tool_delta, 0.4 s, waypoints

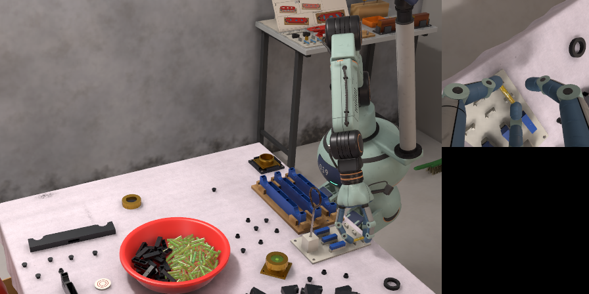R 388 1034 1397, 19 91 -38, -57 -21 -79, 38, tips 0 -29 147, 21 12 146, -24 15 147. Base. Camera 1068, 1 48 88, 100 -1 0

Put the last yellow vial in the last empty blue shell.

R500501497500500500484t500504499i499500500m504496498 B500500500
